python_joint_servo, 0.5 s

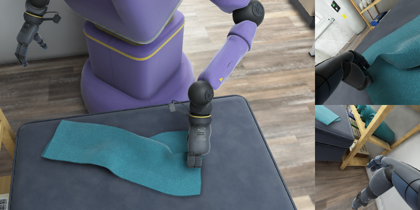R joints 6 16 -35 133 -19 -81 37, 422 -131 517, 0 0 -100, 100 0 0, 83, tips 17 -11 104, 26 92 107, 7 92 107. L joints -14 49 14 105 18 -47 55, 437 549 471, 2 1 -100, -81 -58 -2, 6, tips 17 -31 103, 26 -53 105, 7 -53 105. Torso joints 75. Camera 923 760 1341, -53 -36 -77, -57 82 0
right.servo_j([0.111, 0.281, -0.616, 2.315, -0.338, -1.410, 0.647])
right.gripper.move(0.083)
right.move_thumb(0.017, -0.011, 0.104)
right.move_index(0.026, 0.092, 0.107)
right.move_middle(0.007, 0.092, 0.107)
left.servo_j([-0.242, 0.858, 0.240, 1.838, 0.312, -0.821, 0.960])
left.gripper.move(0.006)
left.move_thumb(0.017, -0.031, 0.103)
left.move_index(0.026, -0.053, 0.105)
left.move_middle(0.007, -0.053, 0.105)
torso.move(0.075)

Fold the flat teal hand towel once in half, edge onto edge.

left.servo_j([-0.253, 0.860, 0.249, 1.846, 0.320, -0.827, 0.959])
left.gripper.move(0.000)
left.move_thumb(0.018, -0.044, 0.099)
left.move_index(0.026, -0.039, 0.101)
left.move_middle(0.007, -0.045, 0.104)
